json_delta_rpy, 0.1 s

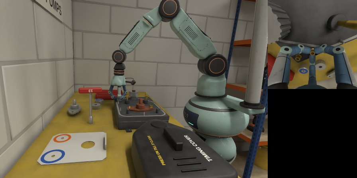R 478 -113 910, 0 -1 -100, 86 51 0, 11, tips 0 -13 133, 12 7 133, -12 7 133. Base. Camera 555 743 1161, -19 -96 -21, -98 18 5

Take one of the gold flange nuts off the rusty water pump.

{"arm": {"grip": 0.12, "thumb": {"thumb_x": 0.0, "thumb_y": -2.6, "thumb_z": 0.1}, "index": {"index_x": 2.0, "index_y": 1.5, "index_z": 0.1}, "middle": {"middle_x": -2.1, "middle_y": 1.0, "middle_z": 0.1}}}
